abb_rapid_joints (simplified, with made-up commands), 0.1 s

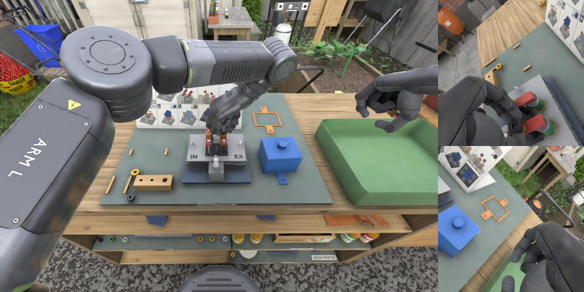R joints 147 80 -116 121 95 -76 27, 369 -326 248, 0 -1 -100, 97 26 0, 9, tips 17 29 107, 18 64 108, 6 44 74, -10 40 66, -21 39 59. L joints 110 -11 -109 57 104 -116 156, 462 -16 146, 0 0 -100, 9 -100 0, 17, tips 15 -29 125, 24 -61 126, 7 -61 126, -10 -40 66, -22 -39 60. Torso joints 273. Base. Head 0 45. Camera 71 -5 496, 68 0 -73, 0 -100 0
T_ROB_R: MoveAbsJ [146.8,79.9,-116.5,121.4,95.4,-76.2,27.1], v10, fine, tool0;
T_ROB_R: g_MoveTo 9.5;
T_ROB_R: Set_thumb [17.2,29.3,106.7];
T_ROB_R: Set_index [18.0,64.1,108.2];
T_ROB_R: Set_middle [6.3,43.6,73.9];
T_ROB_R: Set_ring [-9.9,40.1,66.0];
T_ROB_R: Set_little [-21.4,39.4,59.1];
T_ROB_L: MoveAbsJ [110.3,-10.9,-109.5,57.5,103.7,-115.7,156.3], v10, fine, tool0;
T_ROB_L: g_MoveTo 17.4;
T_ROB_L: Set_thumb [14.8,-28.5,124.6];
T_ROB_L: Set_index [24.3,-60.5,125.5];
T_ROB_L: Set_middle [6.8,-61.3,126.1];
T_ROB_L: Set_ring [-10.0,-40.1,66.0];
T_ROB_L: Set_little [-21.5,-38.8,59.7];
Set_torso [272.8];
Set_base [0.0,0.0,0.0];
Set_head [0.0,45.1];

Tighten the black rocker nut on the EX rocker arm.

T_ROB_R: g_MoveTo 9.2;
T_ROB_R: Set_thumb [17.1,29.3,106.7];
T_ROB_R: Set_index [17.6,63.7,108.1];
T_ROB_R: Set_middle [6.3,43.5,73.5];
T_ROB_R: Set_ring [-9.9,40.0,66.1];
T_ROB_R: Set_little [-21.2,39.3,59.1];
T_ROB_L: MoveAbsJ [111.2,-9.2,-109.0,62.5,101.1,-113.3,152.6], v200, fine, tool0;
T_ROB_L: g_MoveTo 0.0;
T_ROB_L: Set_thumb [15.8,-43.5,120.7];
T_ROB_L: Set_index [23.3,-56.5,123.5];
T_ROB_L: Set_middle [5.8,-56.3,123.1];
T_ROB_L: Set_ring [-10.0,-40.1,63.0];
T_ROB_L: Set_little [-20.5,-38.8,57.7];
Set_base [-0.2,-0.2,0.0];
